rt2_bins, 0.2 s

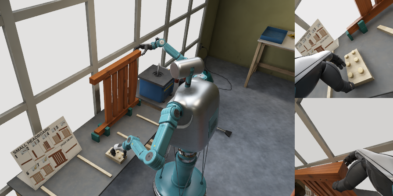R 643 -228 548, 0 94 -34, 100 0 0, 64, tips 15 7 124, 21 86 126, 4 86 126. L 366 397 71, 1 -1 -100, -97 -25 -1, 56, tips 15 -11 124, 21 -82 126, 4 -82 125. Base. Camera -380 1364 1474, 40 -70 -59, -85 -53 6

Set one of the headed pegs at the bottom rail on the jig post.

0 128 136 125 128 128 128 83 128 128 128 128 128 128 128 128 128 128 128 128 128 128 128 105 128 128 128 128 128 128 128 128 128 128 128 128
